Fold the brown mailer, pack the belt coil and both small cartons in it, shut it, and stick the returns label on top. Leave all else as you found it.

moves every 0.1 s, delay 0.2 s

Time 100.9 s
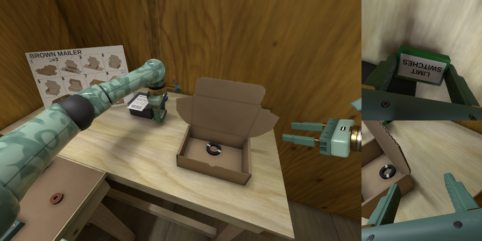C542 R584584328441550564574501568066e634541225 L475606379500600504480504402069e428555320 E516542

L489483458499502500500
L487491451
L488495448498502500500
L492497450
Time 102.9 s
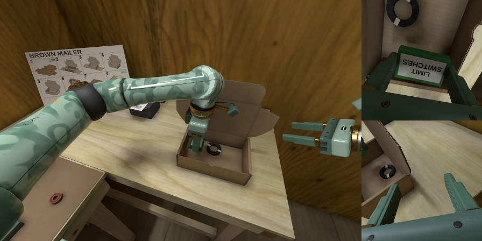C542 R584584328441550564574501568066e635541225 L514598330499600500471500404069e443550322 E516542

L499517500
L499535500
L499541500
L500534499
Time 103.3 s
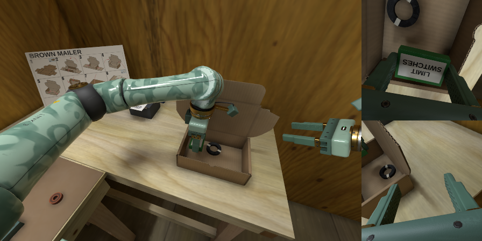C542 R584584328441550564574501568066e634541225 L513605330499600500471500404069e443555321 E516542

L500525499
L500517499500500499500
L500509500
hold
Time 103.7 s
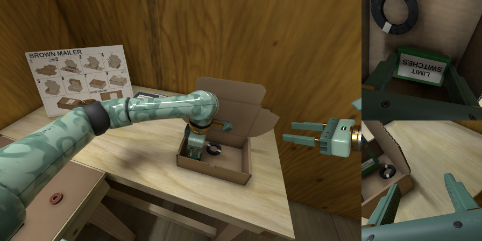C542 R584584328441550564574501568066e634541225 L514617330500600500470500405069e443563319 E516542

hold
L499500499500500500509
hold
L500499500
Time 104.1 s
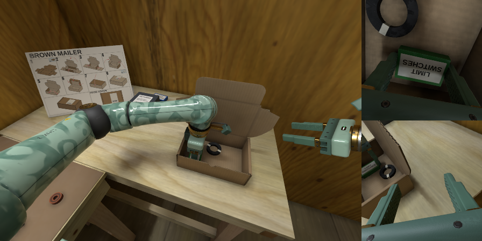C542 R584584328441550564574501568066e634541225 L514618330500600500470500404071e442564319 E516542

hold
L500495500
L499477499e500489503
L498458499
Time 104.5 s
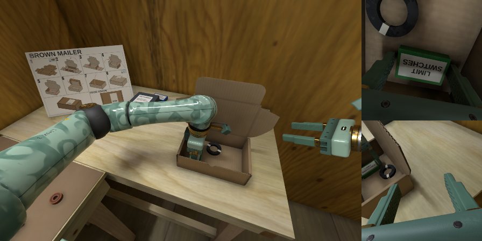C542 R584584328441550564574501568066e634541225 L513618330500600500470500404078e442563319 E516542

L494450499
L487453500
L473468505501501500500
L459482509501502500500
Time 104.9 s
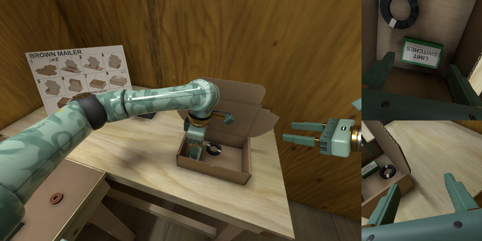C542 R584584328441550564574501568066e634541225 L512601330500600500470500404078e440552322 E516542

L450492512501503500500
L448496513
L447498515501502500500e454505487
L448498517501502500500
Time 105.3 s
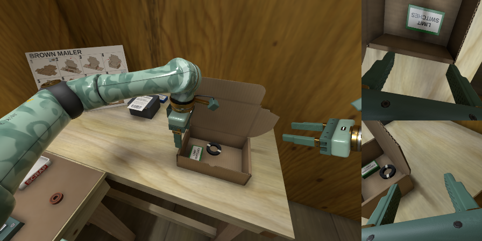C542 R584584328441550564574501568066e635541225 L495594334501600502468502405078e422549320 E516542

L451499520501503500500
L457498524501502500500
L469498532501502500500
L480497541502502500500
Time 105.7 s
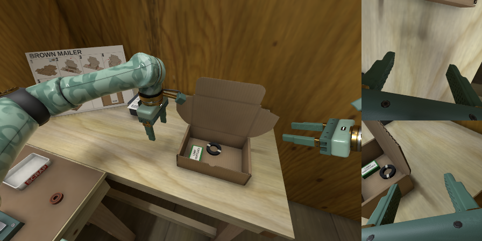C542 R584584328441550564574501568066e635541225 L474594342502600503464503407078e406551314 E516542

L491497548502503500500
L499497552
L503496555502502500500
L504496552502502500500
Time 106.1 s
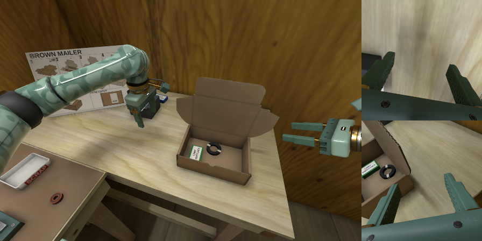C542 R584584328441550564574501568066e635541225 L467593359503600504461505408078e410551316 E516542

L503497532
L502498511
L501499501502500500500
hold
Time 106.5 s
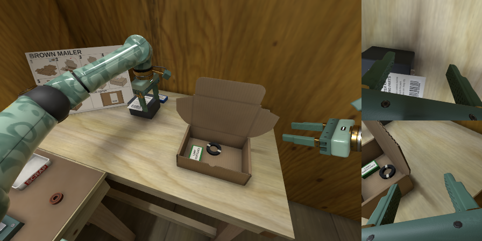C542 R584584328441550564574501568066e634541225 L467592376503600505459505409078e420551319 E516542

hold
L500499500
hold
hold
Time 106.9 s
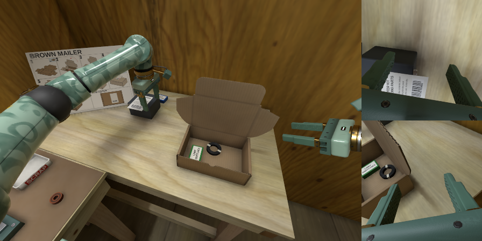C542 R584584328441550564574501568066e634541225 L468592376503600506459507409078e420551319 E516542

L498500499 B500500499
L497500499 B500500497
L495499498500499500500 B500501495
L494499498 B500501494
L492500497500498500500 B501501493
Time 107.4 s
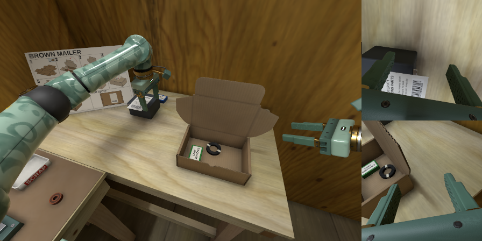C542 R584584328441550564574501568066e634541225 L467592376503600506459507409078e419551319 E516542

L491500497500498500500 B501502491
L490499497500498500500 B500502489
L487499496500498500500 B500502488
L486499494500497500500 B501502487
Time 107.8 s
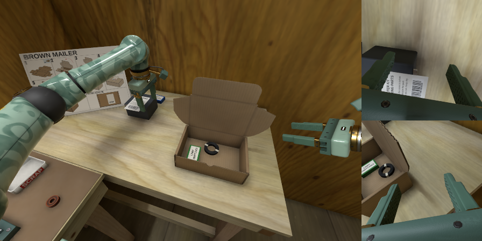C542 R584584328441550564574501568066e634541225 L463592375502600506462507408078e416551318 E516542

L485500495500497500500 B501502486
L485501495500497500500 B501502485
L483500494500497500500 B501503483
L482499492500496500500 B501503482
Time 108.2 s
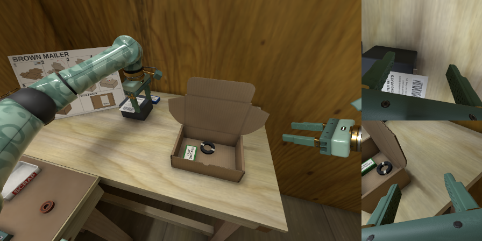C542 R584584328441550564574501568066e634541224 L458592373502600507465507406078e410551316 E516542

L481499492499496500500 B501503481
L480499492499496500500 B501503480
L480500491500496500500 B501504479
L479500490500495500500 B501504478
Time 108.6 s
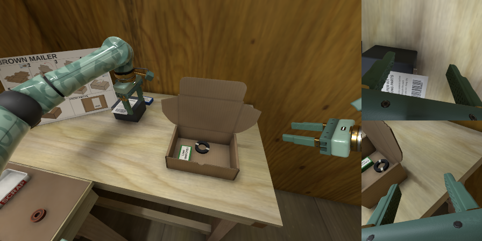C542 R584584328441550564574501568066e634541224 L450591370502600506471507405078e404551313 E516542

L478500490500495500500 B501504477
L478499490500496500500 B501504477
L478499488500496500500 B501504476
L477499487500495500500 B501504475
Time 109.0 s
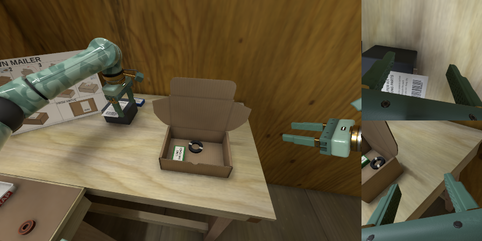C542 R584584328441550564574501568066e634541225 L440592366501600507478507403078e395550307 E516542

L476500487500495500500 B501504475
L477500487499495500500 B501504475
L476500486499495500500 B501504475
L477499486500495500500 B501504474
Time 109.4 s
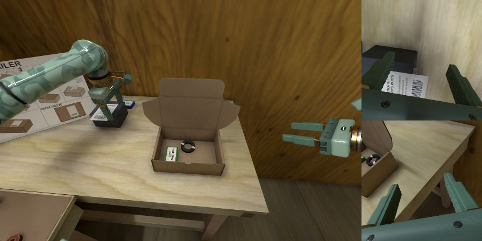C542 R584584328441550564574501568066e634541225 L431592361501600507485507401078e387549300 E516542

L477499485500494500500 B502504474
L478500484500494500500 B502504474
L478500484499495500500 B501504475
L478500484499495500500 B501504475
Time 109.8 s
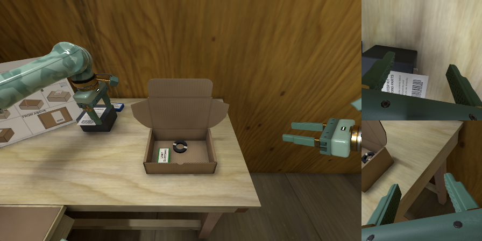C542 R584584328441550564574501568066e634541224 L422591355501600507492507401078e380547294 E516542

L479499483500495500500 B501504475
L479500484500495500500 B501504475
L480500484500496500500 B501504475
L481500484500496500500 B501504476
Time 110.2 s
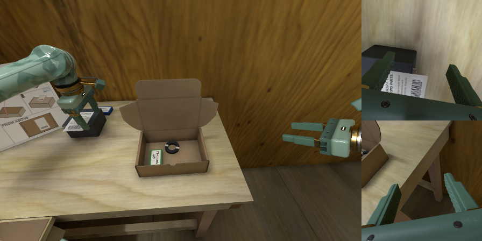C542 R584584328441550564574501568066e634541225 L412591348500600507500507400078e373544284 E516542

L482499484500495500500 B501504477
L483499484500495500500 B501504478
L483500484499496500500 B501504479
L485500485499496500500 B501503480
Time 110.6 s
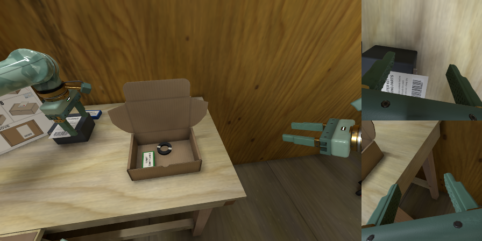C542 R584584328441550564574501568066e634541224 L406591342500600507506507400078e369541276 E516542

L485500485500496500500 B501503480
L486499485500496500500 B501503481
L487499486500497500500 B501503482
L488500487500497500500 B501503483
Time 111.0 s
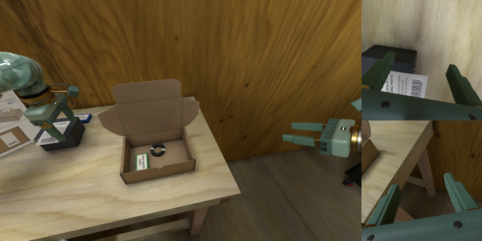C542 R584584328441550564574501568066e634541225 L398591335499600507512507401078e366537267 E516542

L490500489500497500500 B501502485
L490500489500497500500 B501502486
L492500490500497500500 B501502488
L492500490 B500502489
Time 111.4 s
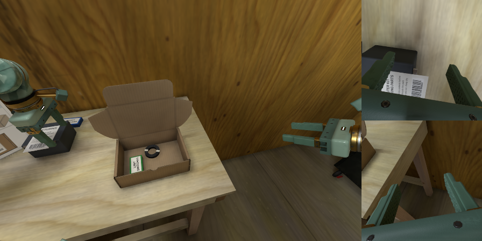C542 R584584328441550564574501568066e635541225 L395591331499600507516507402078e365534261 E516542

L493500492499498500500 B500502490
L494499493 B500501491
L496499495500499500500 B501501493
L497499496500499500500 B501501495
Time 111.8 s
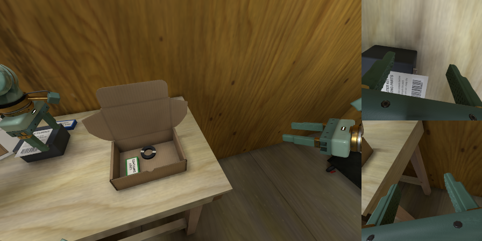C542 R584584328441550564574501568066e635541225 L392592327499600506519507402078e364532257 E516542

L497499496500499500500 B500501496
hold
hold
hold
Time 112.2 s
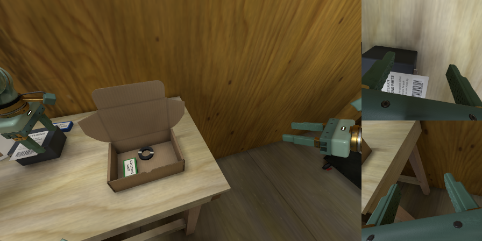C542 R584584328441550564574501568066e635541225 L390591325498600506520506402078e364531255 E516542

hold
hold
hold
L487500518500500500488
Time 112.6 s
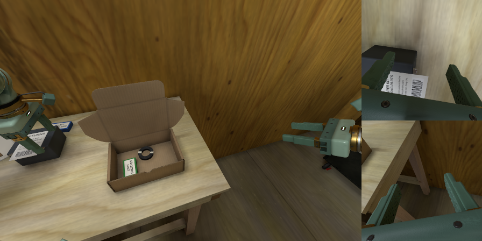C542 R584584328441550564574501568066e635541225 L390591325498600506520507402078e364531255 E516542

L475501536
L469503546499500500500
L468503546499500500500
L468501546
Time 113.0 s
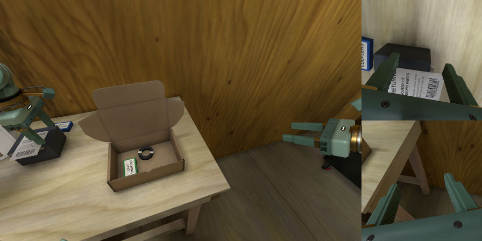C542 R584584328441550564574501568066e635541225 L382592337499600505520506402066e366535264 E516542

L469501545
L469502545
L470504544500500501500
L478514532
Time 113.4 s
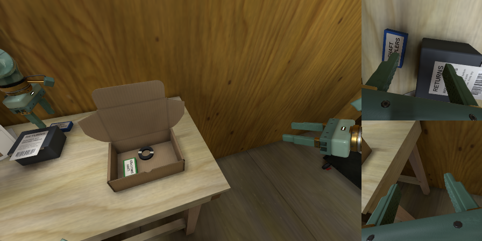C542 R584584328441550564574501568066e635541225 L369593356500600505520505402066e372544282 E516542

L486525520500500501500
L492535508500500501500
L497540502
L500528499
